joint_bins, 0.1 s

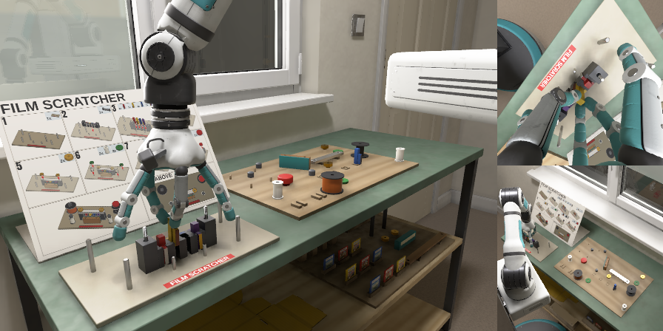R joints -65 49 96 7 32 52, 287 527 845, -4 8 -100, 99 11 -3, 9, tips 0 -10 147, 89 -29 145, 8 11 146, -8 12 146, -91 -30 145. Torso joints 734. Base. Camera -280 626 1103, 88 -37 -29, -39 -92 -2

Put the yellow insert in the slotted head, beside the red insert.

127 131 124 122 130 134 0 128 128 128 128 128 128 128 128 128 128 128 128 128 128 128 128 128 128 128
